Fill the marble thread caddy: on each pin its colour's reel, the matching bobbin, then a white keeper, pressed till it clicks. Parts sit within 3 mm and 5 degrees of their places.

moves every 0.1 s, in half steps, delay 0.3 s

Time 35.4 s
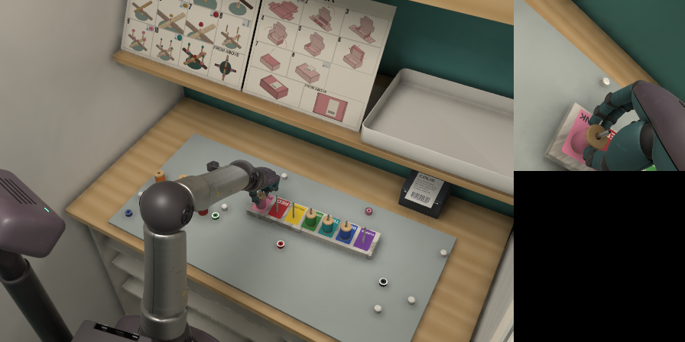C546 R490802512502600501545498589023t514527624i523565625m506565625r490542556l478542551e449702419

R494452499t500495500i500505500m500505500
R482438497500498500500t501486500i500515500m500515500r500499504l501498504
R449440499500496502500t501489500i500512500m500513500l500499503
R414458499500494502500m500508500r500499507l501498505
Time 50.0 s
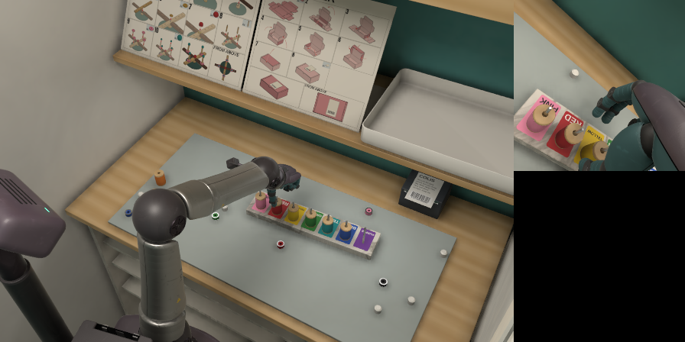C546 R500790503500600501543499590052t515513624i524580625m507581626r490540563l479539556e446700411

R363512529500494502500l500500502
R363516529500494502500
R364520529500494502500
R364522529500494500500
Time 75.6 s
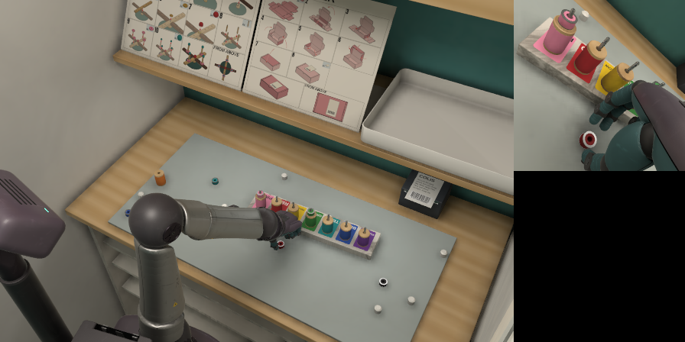C546 R503812480500600500550500587026t515526625i524566626m506567626r490540566l478539559e446699410

Rt501505498i500496498m500497498r500500499
R499498498t501511497i499494498m500496498r500500497l501500497
R498484500t501512496m500495498
R497464503t501509498i499496499m500497499r500500497
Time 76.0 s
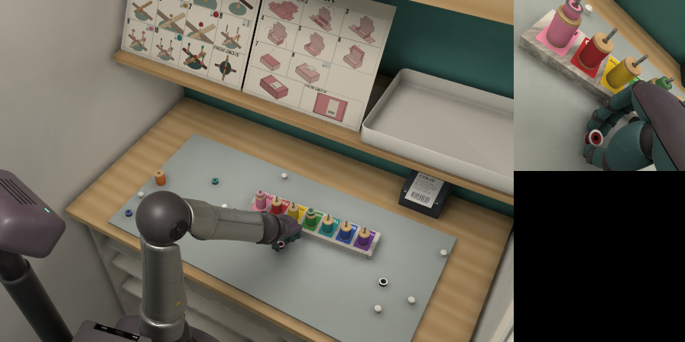C546 R503815479500600500550500586015t515530625i524559626m506561626r490540566l478539559e448700411

R495438513500498500500m500496499r500500497l501501498
R492420523500496500500i499495498l501501498
R487404536r500500497l500501498
R485398550500496500500
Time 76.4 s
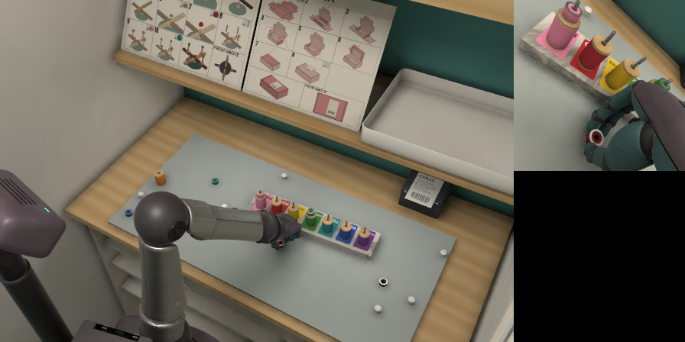C546 R503813480500600500550500587013t515532624i524559626m506561625r490540563l479539556e447700410

R487402567500496500500m500496498r500501497l500500498
R489414582500496500500
R498444590r500501498l500501498
R504472588500496500500
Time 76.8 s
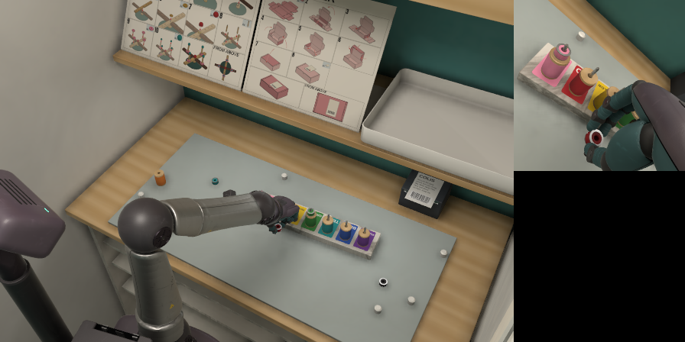C546 R501799485500600500548500588013t515531624i524558625m506560625r490540560l479540554e441698405

R508498572i499496499r500501498
R509510552
R507510531e505508536
Rr499501499l500501499e499504520
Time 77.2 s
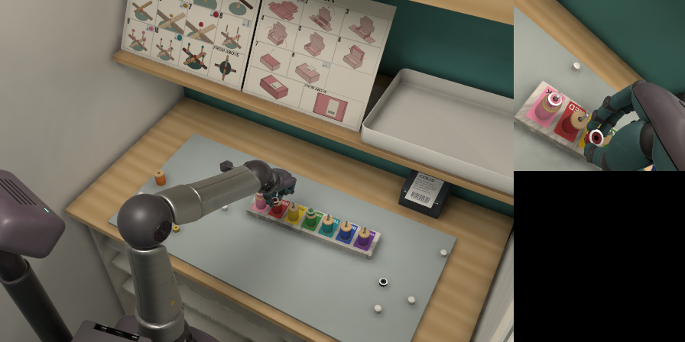C546 R500788499500600500546500589013t515531624i524558625m506560625r490541557l478541552e441699410

hold
hold
hold
hold
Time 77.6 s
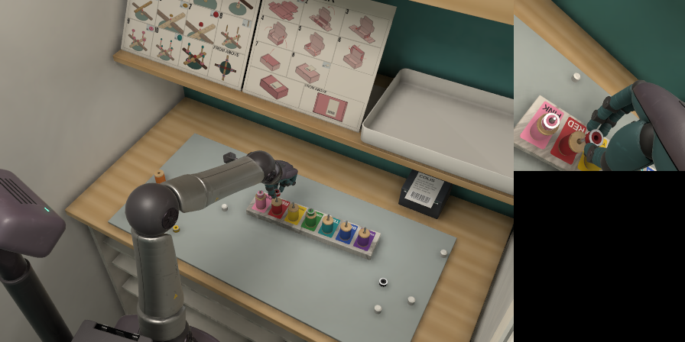C546 R501790506500600500545500589013t515531624i524558625m506560625r490542556l478542551e442700417

R499508498502500499500
R499514498505500497500
R499522498
R499524498
R500528498
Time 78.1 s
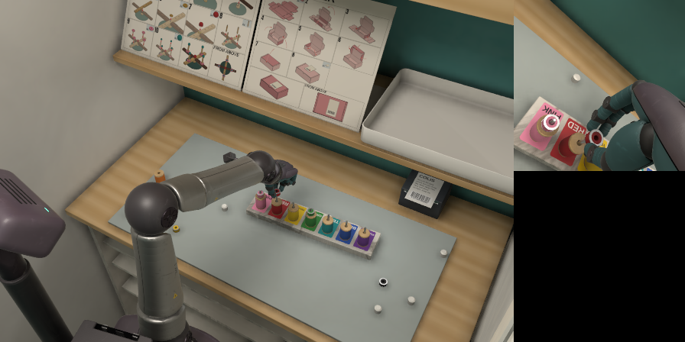C546 R501790506500600500545500589013t515531624i524558625m506560625r490543556l478542551e442701417

R500530498
R500528498
R499522498
hold
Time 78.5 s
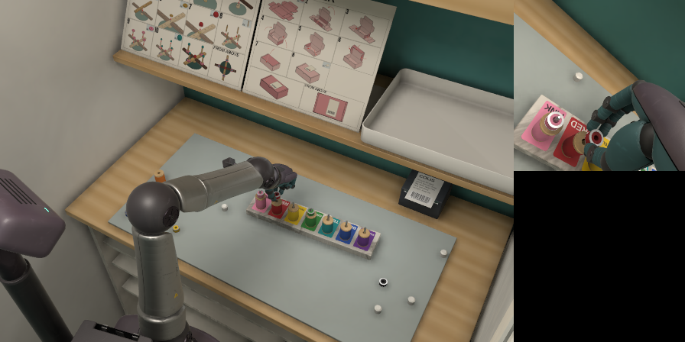C546 R501794506501600502545498589013t515531624i524558625m506560625r490543556l478542551e443701418

hold
hold
hold
R500498498t500504499i500498499m500498499
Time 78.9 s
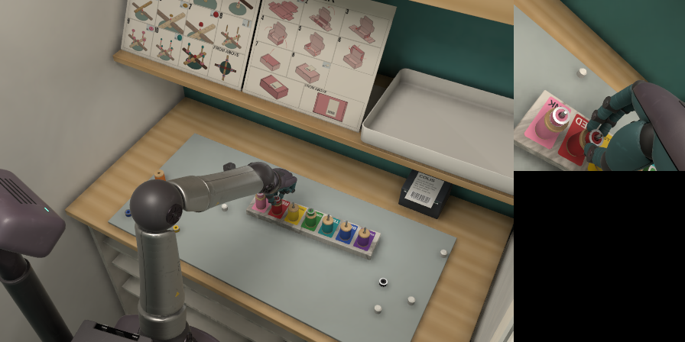C546 R501798506501600502545498589013t515531624i524558625m506560625r490543556l478542551e444701419

R500496498t500499500i500499500m500499500
R500486498t500498500i500502500m500502500
R496474499t500496500i500504500m500504500
R479464511t500490500i500511500m500511500r500499502l500499501
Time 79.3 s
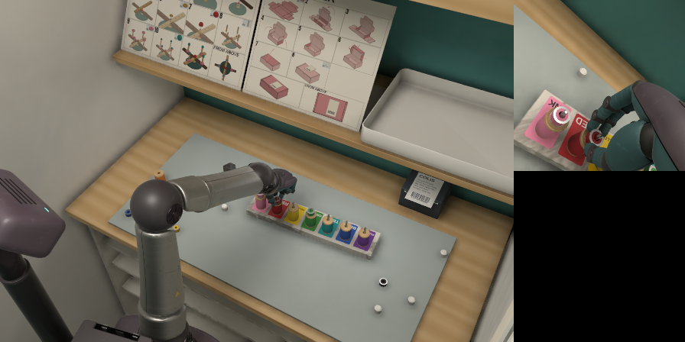C546 R501798506501600502545498589014t515531624i524559625m506561625r490543556l478542551e444701420

R455462524500498500500t500488500i500516500m500514500r500498506l501497503
R424474540t500492500m500510500r500499504l501497504
R400490553500496500500i500506500r500499503l500500504
R386510560r500499505l500500503
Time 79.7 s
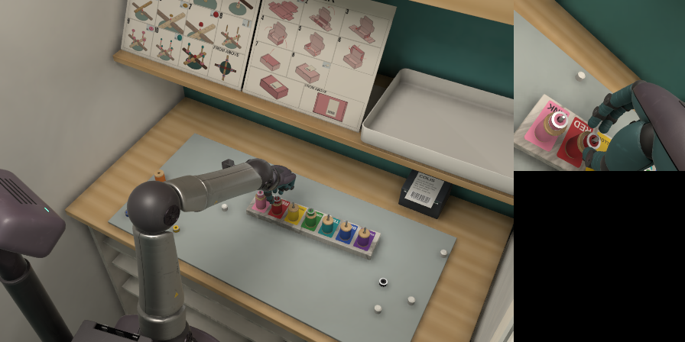C546 R499794507501600502545497589029t515524624i524566626m506568625r490542557l478542551e443701418

R383524563498496501500
R386536566r500500504l501500502
R390544569500496502500
R395552572l500500502
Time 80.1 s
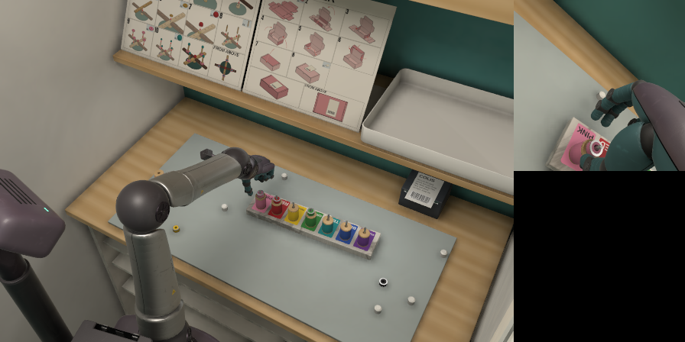C546 R484793516501600502544498590043t515518624i524576626m506576625r490540563l478540556e438701419

R403556574500496500500
R417554574
R435550570500496500500
R454540558500498502500
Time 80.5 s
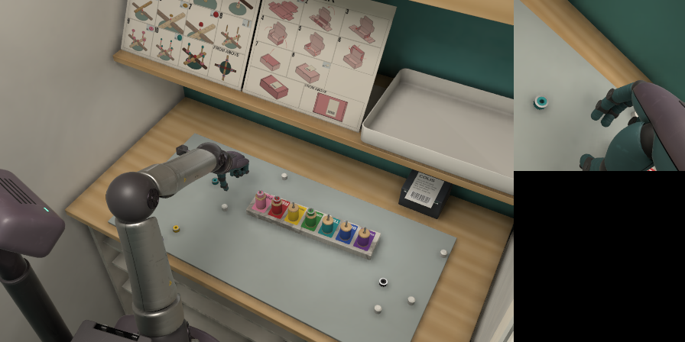C546 R466800527501600501542499591043t515518624i524576626m506576625r490540566l478540558e431704427

R470530544500498502500l501499501
R483516527
R493508513
hold
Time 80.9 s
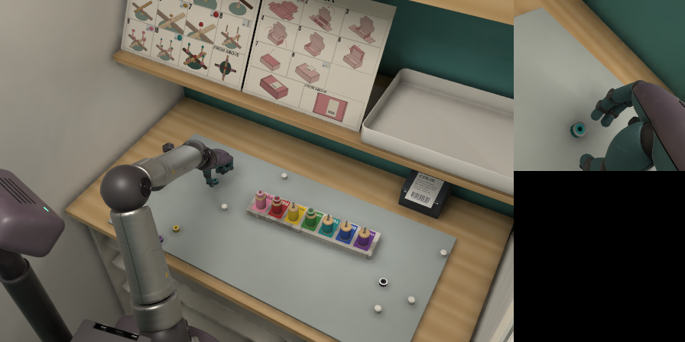C546 R455809539501600500541500591043t515518624i524576626m506576625r490540566l478540559e425710439

hold
hold
R502512499t500505500i500493500m500494500
R503524497t500512500i500487500m500488500
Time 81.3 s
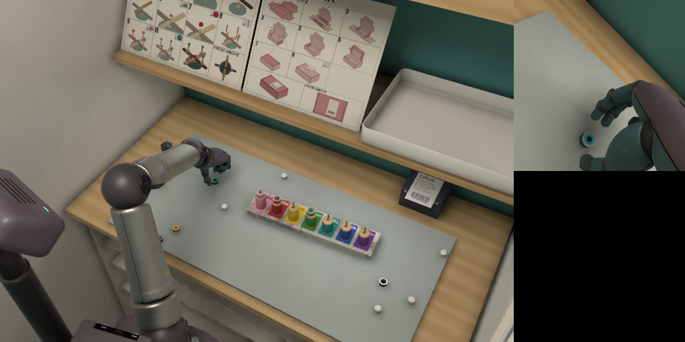C546 R454810541500600500540500591043t515518624i524576626m506576625r490540566l479539560e424713442

R503528497i500487500m500488500
R503522497t500510500i500494500m500490500
R502512499t500503500i500495500m500495500
Rt500503500m500497500
Rt500501499i499497499
